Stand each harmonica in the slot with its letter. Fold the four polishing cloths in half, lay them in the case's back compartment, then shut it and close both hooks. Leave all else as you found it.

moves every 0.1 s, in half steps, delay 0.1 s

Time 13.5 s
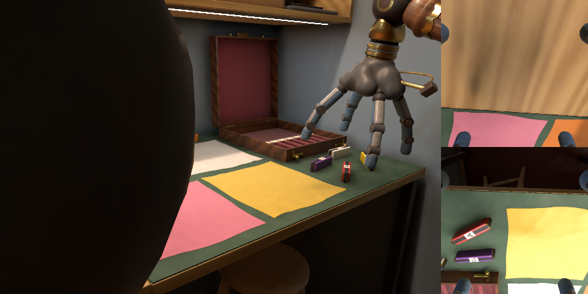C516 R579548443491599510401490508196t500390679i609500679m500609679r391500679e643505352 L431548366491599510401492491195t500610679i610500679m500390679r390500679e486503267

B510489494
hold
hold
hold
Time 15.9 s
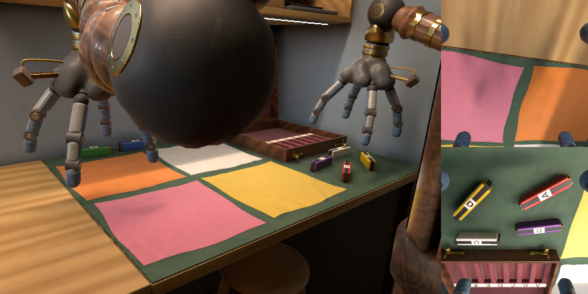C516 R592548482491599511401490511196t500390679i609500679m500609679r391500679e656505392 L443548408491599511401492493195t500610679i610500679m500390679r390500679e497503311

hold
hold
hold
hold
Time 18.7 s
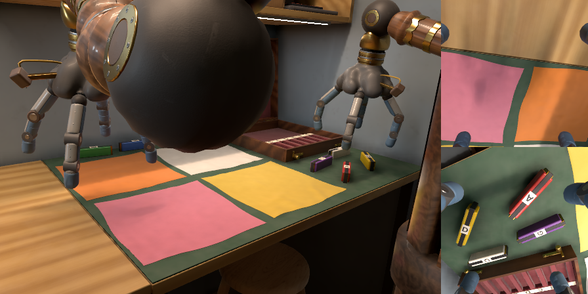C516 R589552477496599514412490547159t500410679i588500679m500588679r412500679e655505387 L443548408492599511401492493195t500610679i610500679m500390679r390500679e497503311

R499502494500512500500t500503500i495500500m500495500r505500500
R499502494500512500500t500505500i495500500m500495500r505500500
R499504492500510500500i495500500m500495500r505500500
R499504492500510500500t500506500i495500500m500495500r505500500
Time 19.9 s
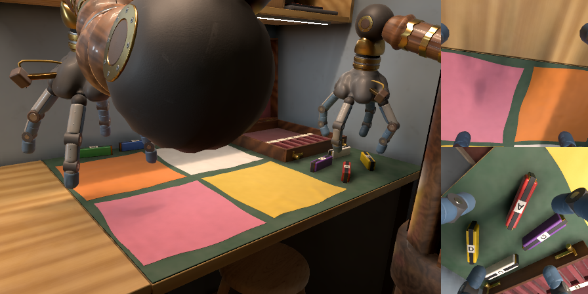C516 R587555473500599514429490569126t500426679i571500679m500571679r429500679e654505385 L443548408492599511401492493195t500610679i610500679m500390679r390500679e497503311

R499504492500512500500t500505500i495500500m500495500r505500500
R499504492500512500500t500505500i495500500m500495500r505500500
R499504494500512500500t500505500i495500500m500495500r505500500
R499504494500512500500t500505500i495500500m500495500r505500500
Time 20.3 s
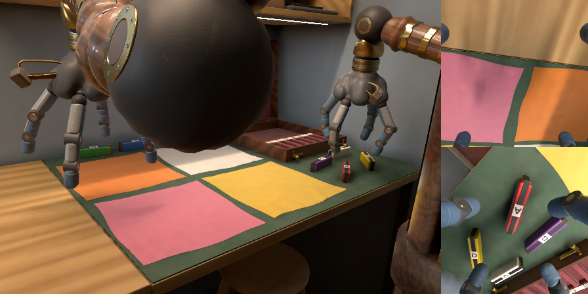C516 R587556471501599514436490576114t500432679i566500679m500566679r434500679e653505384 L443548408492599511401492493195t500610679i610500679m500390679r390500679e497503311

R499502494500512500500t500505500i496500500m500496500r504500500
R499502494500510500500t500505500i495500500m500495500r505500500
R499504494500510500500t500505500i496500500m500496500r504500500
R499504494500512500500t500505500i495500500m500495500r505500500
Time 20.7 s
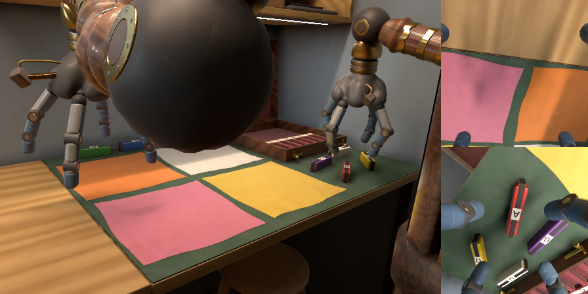C516 R586557470503599514443490581103t500438679i561500679m500561679r439500679e652505384 L443548408492599511401492493195t500610679i610500679m500390679r390500679e497503311

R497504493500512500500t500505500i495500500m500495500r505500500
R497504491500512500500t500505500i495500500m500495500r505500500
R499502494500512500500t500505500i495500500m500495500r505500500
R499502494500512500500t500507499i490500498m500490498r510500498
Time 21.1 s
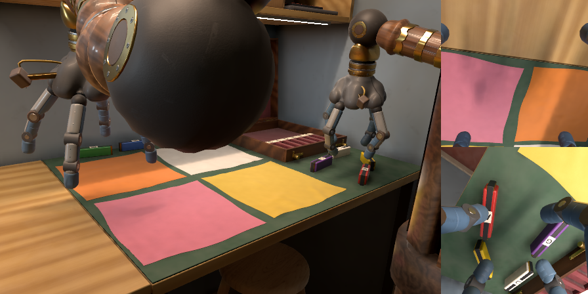C516 R586558469504599514451490587091t500445679i555500679m500555679r445500679e652505383 L443548408492599511401492493195t500610679i610500679m500390679r390500679e497503311

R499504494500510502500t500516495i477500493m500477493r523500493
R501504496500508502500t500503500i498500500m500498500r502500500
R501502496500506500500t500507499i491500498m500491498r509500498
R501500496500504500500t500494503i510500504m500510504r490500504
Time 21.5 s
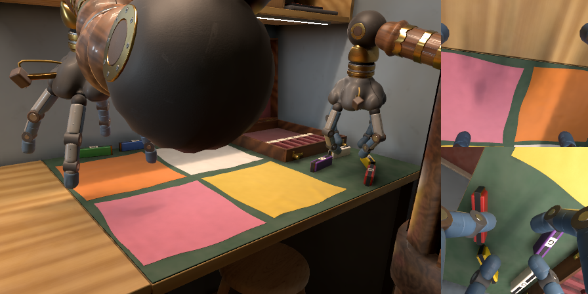C516 R585559468505599513457490590068t500454677i542500676m500542676r458500676e651505382 L443548408492599511401492493195t500610679i610500679m500390679r390500679e497503311

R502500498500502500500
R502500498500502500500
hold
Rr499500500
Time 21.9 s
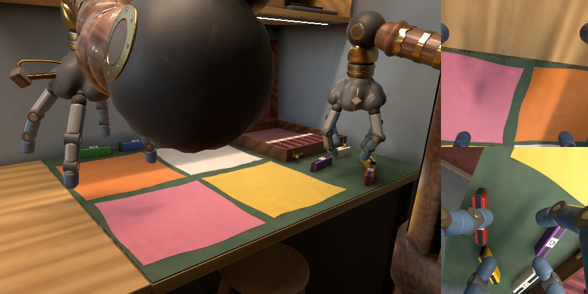C516 R585559468505599513459490591079t500450679i549500679m500549679r451500679e651505382 L443548408492599511401492493195t500610679i610500679m500390679r390500679e497503311

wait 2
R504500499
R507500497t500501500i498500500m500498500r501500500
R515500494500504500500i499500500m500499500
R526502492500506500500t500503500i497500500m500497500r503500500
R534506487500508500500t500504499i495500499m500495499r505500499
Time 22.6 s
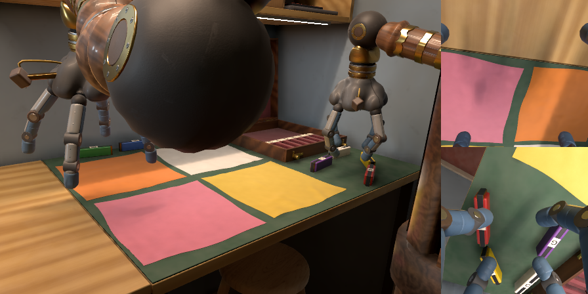C516 R587559467505599513460490591078t500451679i549500679m500549679r451500679e651505381 L443548408492599511401492493195t500610679i610500679m500390679r390500679e497503311

R541506486500508500500t500511496i485500495m500485495r515500495
R543508486500508500500t500504500i496500500m500496500r504500500e530486478
R536512487500508500500t500505499i492500498m500492498r508500498
R526518492500506500500t500497502i503500502m500503502r497500502
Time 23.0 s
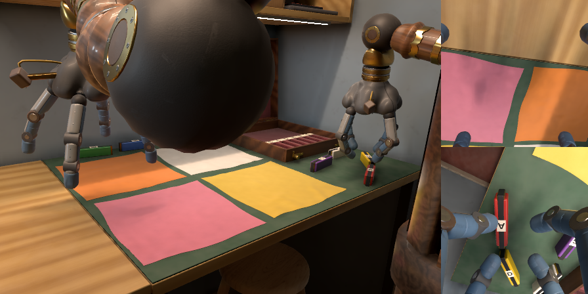C516 R595561465506599512466490593060t500459677i539500677m500539677r461500676e657502376 L443548408492599511401492493195t500610679i610500679m500390679r390500679e497503311

R517524495500504500500t500501500i498500500m500498500r501500500
R511528496t500505499i493500498m500493498r507500498
R505528497t500500501i501500501m500501501r499500501
R502528498t500502500i497500500m500497500r503500500
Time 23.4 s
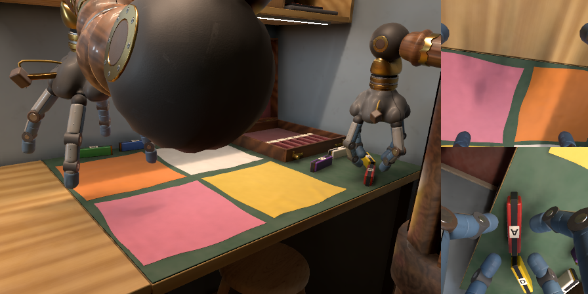C516 R599566463506599512469491595057t500460678i537500677m500537677r462500677e659501374 L443548408492599511401492493195t500610679i610500679m500390679r390500679e497503311

R502526498t500497501i506500502m500506502r495500502
R500522498
R500516498
R500510500
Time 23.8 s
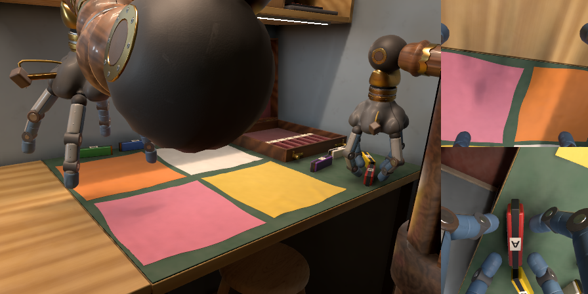C516 R599572463507599512469491595060t500459678i539500678m500539678r461500678e659501374 L443548408492599511401492493195t500610679i610500679m500390679r390500679e497503311

R502506500
hold
hold
hold
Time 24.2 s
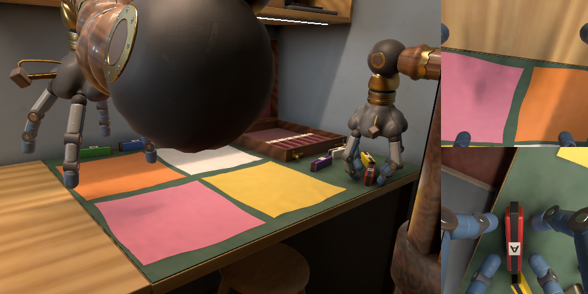C516 R599574463507599512469491595063t500459678i541500679m500541679r460500678e659501374 L443548408492599511401492493195t500610679i610500679m500390679r390500679e497503311

Rt500505500i495500500m500495500r505500500
Rt500510500i490500500m500489500r510500500
Rt500511500i488500500m500488500r511500500
Rt500511500i488500500m500488500r512500500
Rt500503500i498500500m500498500r502500500
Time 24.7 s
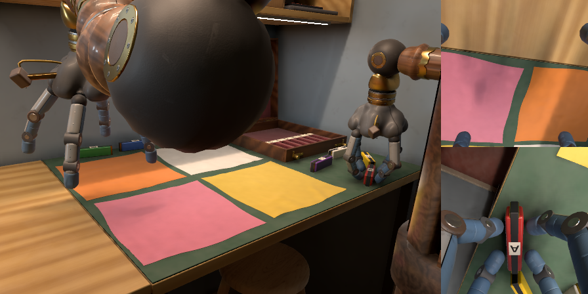C516 R599574463506599512469491595042t500469679i531500679m500531679r469500679e659501374 L443548408492599511401492493195t500610679i610500679m500390679r390500679e497503311

Rt500504498i494500497m500494497r506500497
Rt500507497i489500495m500488495r511500495
Rt500510495i485500493m500484493r515500493
Rt500509497i488499495m499487495r513501495
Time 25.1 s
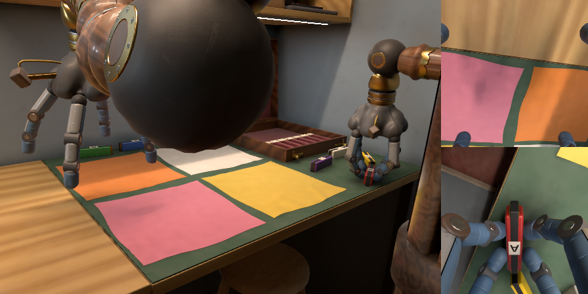C516 R599574463506599512469491595030t500475677i524501677m501524677r476499677e659501374 L443548408492599511401492493195t500610679i610500679m500390679r390500679e497503311

Rm498490495r510502495
Ri490497496r510503496
Rt500507496m497490495
Ri490496495r510504495
hold
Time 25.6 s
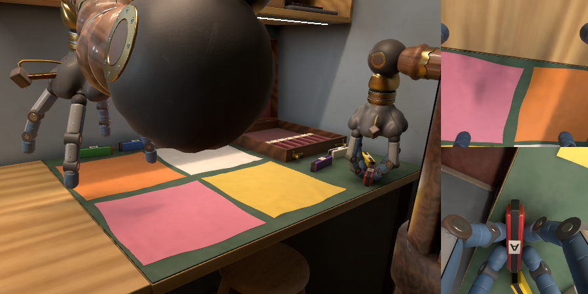C516 R599574463506599512469491595027t500476677i523502677m502523677r477498677e659501374 L443548408492599511401492493195t500610679i610500679m500390679r390500679e497503311

hold
R500496498i490495495m496490495
R502494498
R502490498
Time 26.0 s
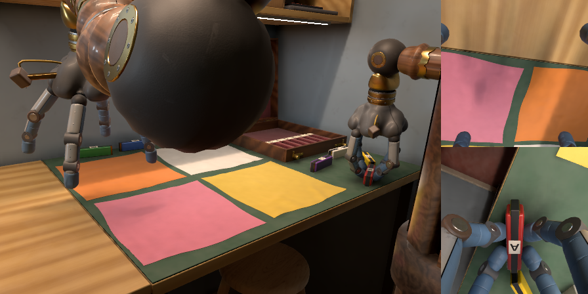C516 R599573463506599512469491595028t500476677i523502677m502523677r477498677e659501374 L443548408492599511401492493195t500610679i610500679m500390679r390500679e497503311

R502484498i490494495m495490495r510505495
R500474498
R500468500
R498466502500496500500
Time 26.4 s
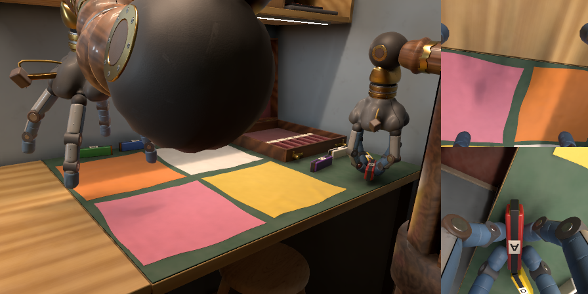C516 R599569463506599512469490595028t500476677i523501677m502523677r477498677e659501373 L443548408492599511401492493195t500610679i610500679m500390679r390500679e497503311

R493468505500492500500i491493495r510506495
R487476508500488500500
R482484513500482500500
R477488517500478500500
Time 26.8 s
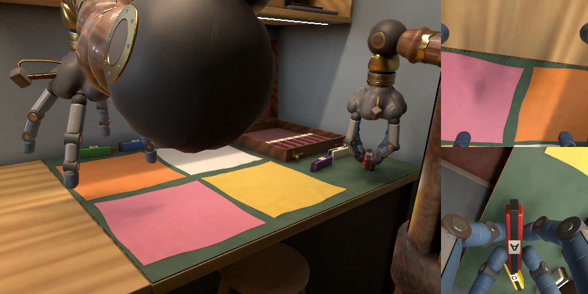C516 R596563465505599513462490592028t500476677i523501677m502523677r477499677e658502375 L443548408492599511401492493195t500610679i610500679m500390679r390500679e497503311

R475492520500476500500i490492495m494490495r510506495
R473496520500474500500
R473496520502474500500
R473496520502474500500
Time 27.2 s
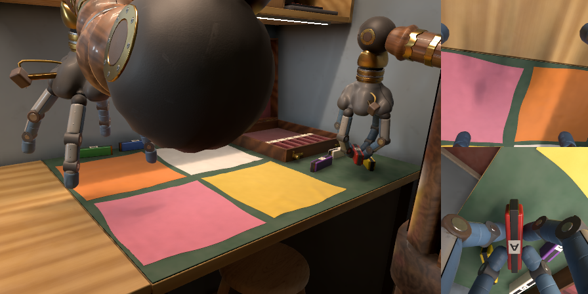C516 R590562470503599513445491583028t500475677i523501677m502523677r477499677e655504381 L443548408492599511401492493195t500610679i610500679m500390679r390500679e497503311

R473496520500474500500t500508496m493490495r510507495
R473496520500474502500
R472496522500474502500
R472496522502474500500
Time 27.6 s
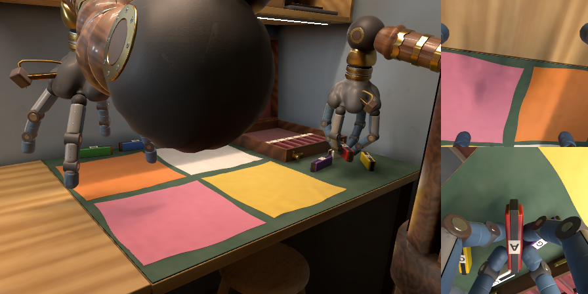C516 R584561475500599514429490570028t500475677i523501677m502523677r477499677e652506386 L443548408492599511401492493195t500610679i610500679m500390679r390500679e497503311

R473496520502472500500
R473496520500472500500i491492495m492490495r510508495
R473496520500474500500
R473496520500474500500
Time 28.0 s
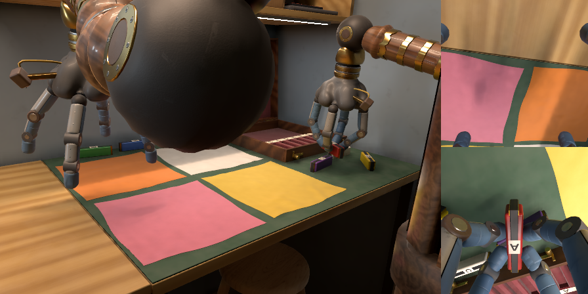C516 R577560480497599514416490553028t500475677i523501677m502523677r477499677e647508392 L443548408492599511401492493195t500610679i610500679m500390679r390500679e497503311

R473496520500474500500
R473496520502474500500
R473496520502474500500
R472496522500474500500m491490495
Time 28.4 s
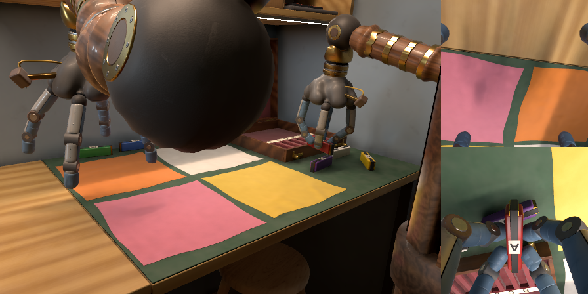C516 R570560484495599513407490535028t500475677i523501677m502523677r477499677e641509397 L443548408492599511401492493195t500610679i610500679m500390679r390500679e497503311

R470496524500476502500
R470498526500478500500
R469498532502482500500
R466500537502488500500
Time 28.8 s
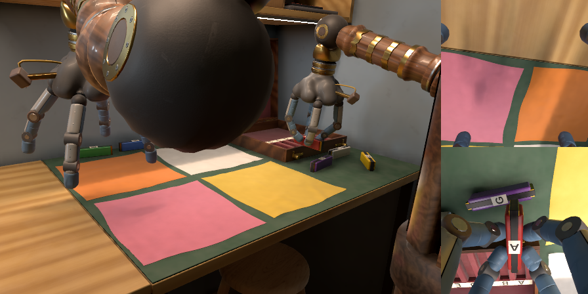C516 R563560490492599511402491517028t500476677i523501677m501523677r477499677e633510401 L443548408492599511401492493195t500610679i610500679m500390679r390500679e497503311

R465500541500492500500
R465502545
R464502547
R467502543
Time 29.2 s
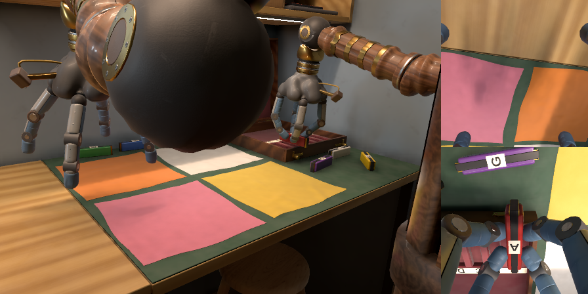C516 R555560500492599510401491512028t500476677i523501677m501523677r477499677e621510408 L442548408492599511401492493195t500610679i610500679m500390679r390500679e497503311

R472502538
R479500531
R484500522
R492500513
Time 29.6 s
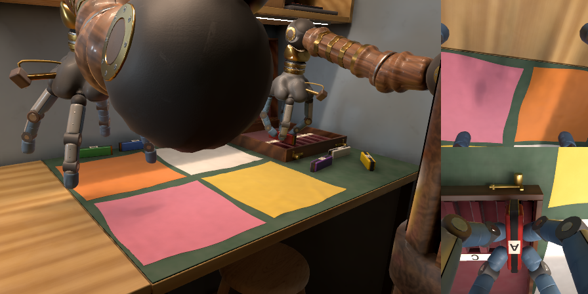C516 R548561508492599511401491512028t500476677i523501677m501523677r477499677e611509414 L442548408492599511401492493195t500610679i610500679m500390679r390500679e497503311

R497498506
R500498502
hold
hold
hold
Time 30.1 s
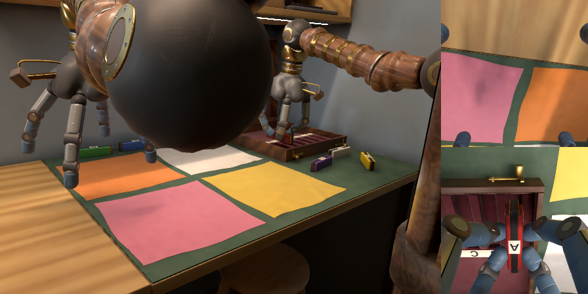C516 R547561510492599511401491512028t500476677i523501677m501523677r477499677e609509416 L442548408492599511401492493195t500610679i610500679m500390679r390500679e497503311

hold
R502500500500500502500
R502502500497500504500
R502506502495500503500
R501508504495498503500
